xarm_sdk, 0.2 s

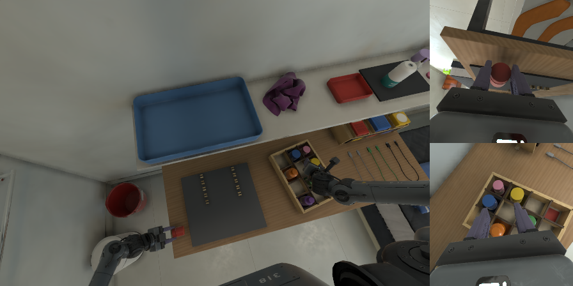R 280 -530 199, 44 -48 -76, -73 -68 0, 51. L 180 217 43, -3 -58 -82, 100 -6 1, 40. Base. Head -17 69. Camera 213 -16 1036, 35 -11 -93, -29 -96 0
right.set_servo_cartesian([279.8, -530.0, 199.0, 179.7, -40.3, -46.7])
right.set_gripper_position(464)
left.set_servo_cartesian([180.5, 216.7, 43.4, 179.6, 35.4, 86.2])
left.set_gripper_position(364)
base.move(0.0, 0.0, 0.0)
head.move(-17.0, 68.8)

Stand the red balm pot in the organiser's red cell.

right.set_servo_cartesian([280.1, -529.9, 199.1, 179.7, -40.4, -46.8])
left.set_servo_cartesian([189.0, 213.4, 74.9, 179.9, 30.8, 78.4])
left.set_gripper_position(321)
base.move(0.0, 0.1, 0.0)
head.move(-16.9, 68.8)
